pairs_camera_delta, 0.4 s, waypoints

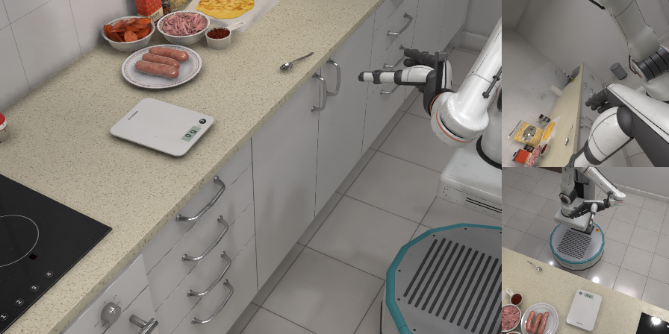R 310 -224 1498, -68 -27 68, 73 -36 58, 136, tips 21 -15 175, 30 148 177, 6 149 178, -18 150 173, -40 147 146. Camera 1941, -3 -75 -66

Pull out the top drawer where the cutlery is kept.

position x=-45 y=+40 z=+7 rotation rx=+7.7 ry=+5.1 rz=-8.2 grip=-26 thumb thumb_x=+0 thumb_y=+18 thumb_z=+1 index index_x=+0 index_y=-18 index_z=+1 middle middle_x=+0 middle_y=-18 middle_z=+0 ring ring_x=+0 ring_y=-18 ring_z=+0 little little_x=+0 little_y=-8 little_z=+4
